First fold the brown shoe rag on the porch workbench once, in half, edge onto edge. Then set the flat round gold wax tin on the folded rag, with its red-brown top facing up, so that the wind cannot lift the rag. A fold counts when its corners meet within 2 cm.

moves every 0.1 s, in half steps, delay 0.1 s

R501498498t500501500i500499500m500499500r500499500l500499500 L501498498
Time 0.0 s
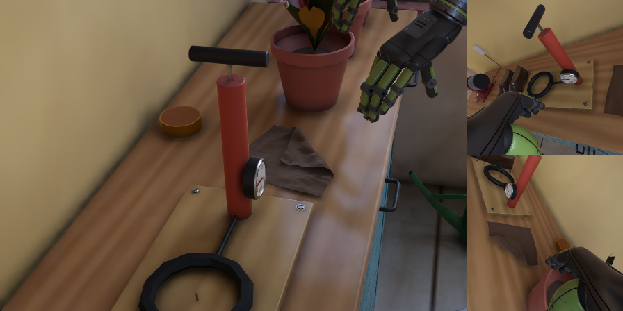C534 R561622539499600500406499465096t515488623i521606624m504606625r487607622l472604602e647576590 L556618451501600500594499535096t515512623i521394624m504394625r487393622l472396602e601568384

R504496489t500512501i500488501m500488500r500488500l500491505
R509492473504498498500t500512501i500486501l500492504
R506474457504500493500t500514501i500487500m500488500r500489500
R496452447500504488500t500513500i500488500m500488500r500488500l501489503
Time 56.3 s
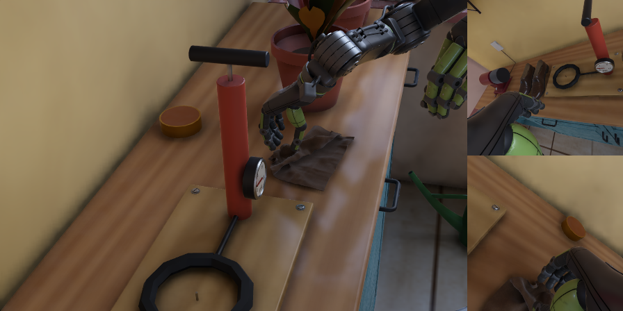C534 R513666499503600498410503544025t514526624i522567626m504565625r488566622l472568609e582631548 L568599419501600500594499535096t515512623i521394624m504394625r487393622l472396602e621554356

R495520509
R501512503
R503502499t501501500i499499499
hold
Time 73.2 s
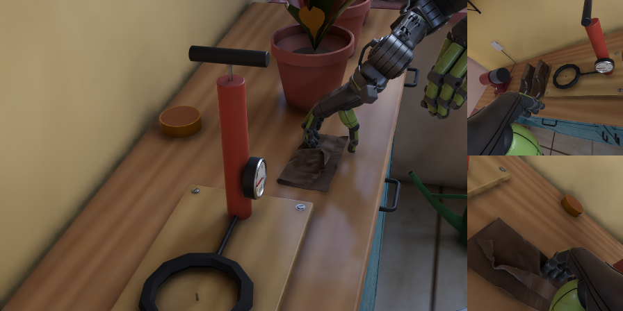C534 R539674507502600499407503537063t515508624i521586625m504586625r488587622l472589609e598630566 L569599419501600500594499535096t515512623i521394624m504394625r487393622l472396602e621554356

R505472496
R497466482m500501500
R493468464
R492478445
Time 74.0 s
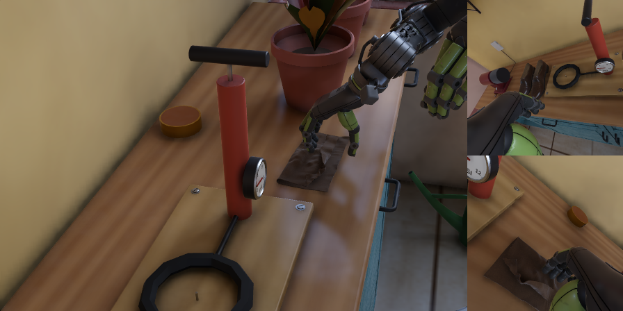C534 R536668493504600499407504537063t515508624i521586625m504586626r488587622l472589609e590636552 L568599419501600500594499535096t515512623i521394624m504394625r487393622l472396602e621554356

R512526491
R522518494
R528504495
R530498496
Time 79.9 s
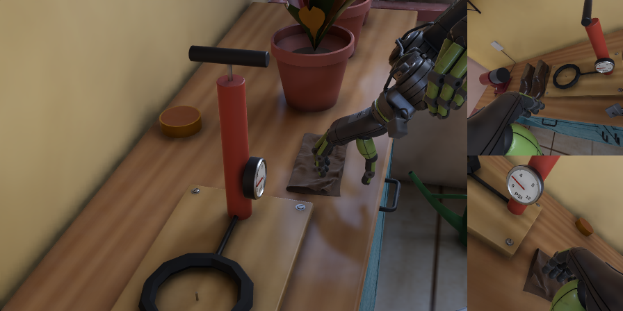C534 R540668473495600502407494537063t515508624i521586625m504586626r488587622l472589609e586642534 L569599419501600500594499535096t515512623i521394624m504394625r487393622l472396602e621554356

hold
hold
hold
R502500501
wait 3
R488498505499502497500t500505500i500495500m500495500r500496500l500491500e490492501
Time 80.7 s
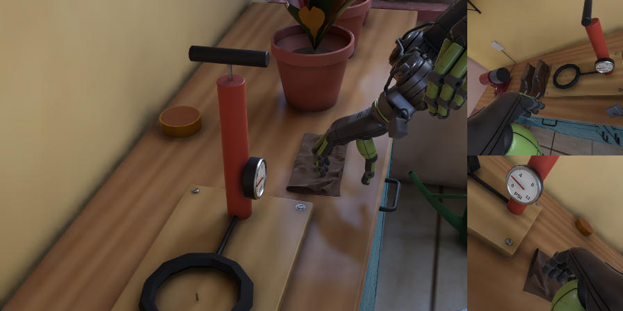C534 R540668473495600502407494537063t515508624i521586625m504586626r488587622l472589609e587642534 L569599419501600500594499535096t515512623i521394624m504394625r487393622l472396602e621554356

R473498510499504497500
R460498514499506497500t500505500i500495500m500495500r500495500l500498499
R454498515498506496500t500504500i500495500m500495500r500495500l500499499
R457500515498506496500t500504500r500495500
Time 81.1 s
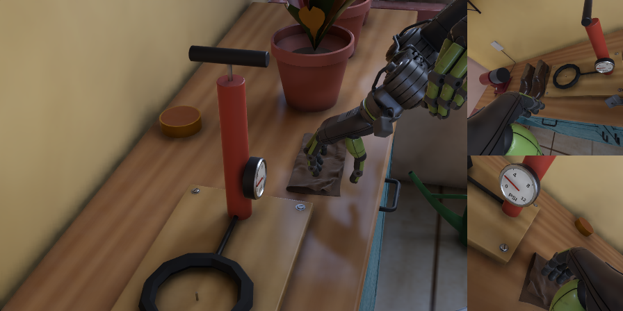C534 R533668475497600502408497540053t515513624i521580625m504580626r488582622l472582609e584639534 L569599419501600500594499535096t515512623i521394624m504394625r487393622l472396602e621554356

R463504513498506496500t500505500m500498500
R476512509t500502500
R491514504
R499510502
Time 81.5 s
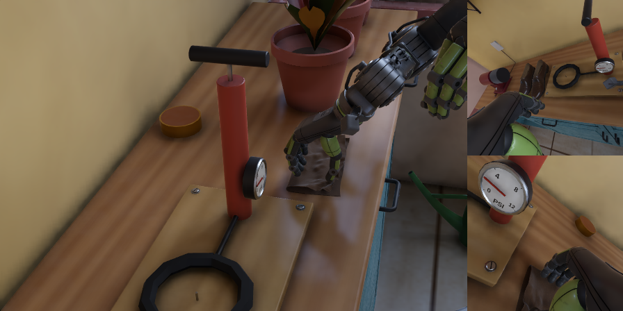C534 R526670478500600500410500543045t515517624i521577625m504578626r488578622l473580609e583638534 L568599419501600500594499535096t515512623i521394624m504394625r487393622l472396602e621554356

hold
hold
hold
R503500499
R503504499
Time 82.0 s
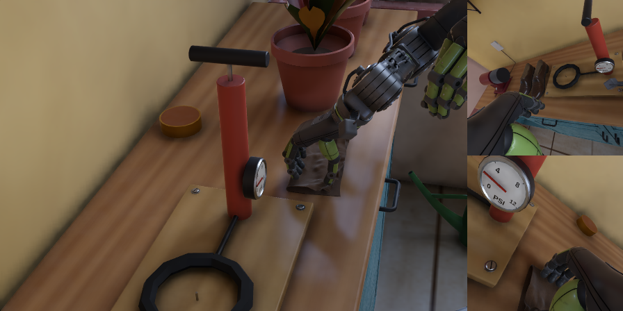C534 R526671478500600500410500543046t515517624i521577625m504578626r488578622l473580609e583639534 L569599419501600500594499535096t515512623i521394624m504394625r487393622l472396602e621554356

R503508499
R503510499
R503510499
R503508499
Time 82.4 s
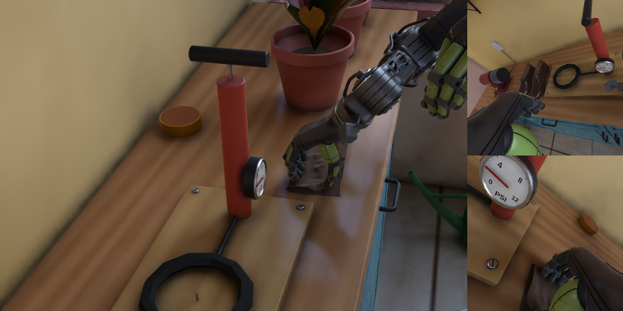C534 R526674478500600500410499543046t515517624i521577625m504578626r488578622l473580609e584639534 L569599419501600500594499535096t515512623i521394624m504394625r487393622l472396602e621554356

R502508501
R503512499
R503498499
hold
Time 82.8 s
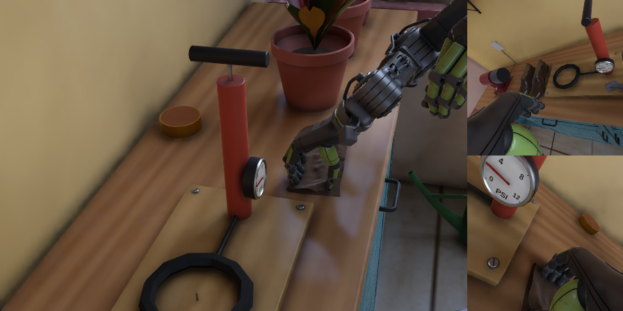C534 R526674478499600500410499543046t515516624i521577625m504577625r488578622l473580609e584640534 L569599419501600500594499535096t515512623i521394624m504394625r487393622l472396602e621554356

hold
R502498501
hold
hold
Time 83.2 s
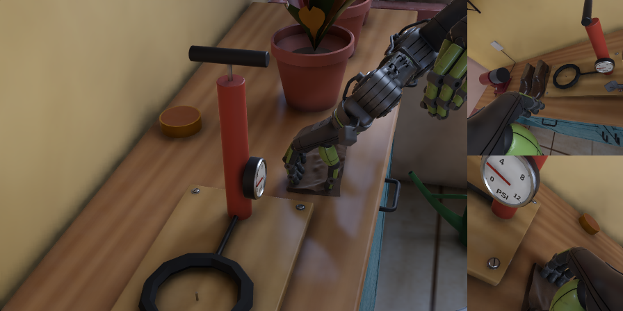C534 R526674478500600500410500543046t515516624i521577625m504577625r488578622l473580609e584640534 L568599419501600500594499535096t515512623i521394624m504394625r487393622l472396602e621554356

R504500500t500491500i500509500m500509500r500508500l500508500
R508500498t500487500i500510500m500513499r500510500l500510500
R512502495t500486500m500513499
R512502495t500490499m500509499
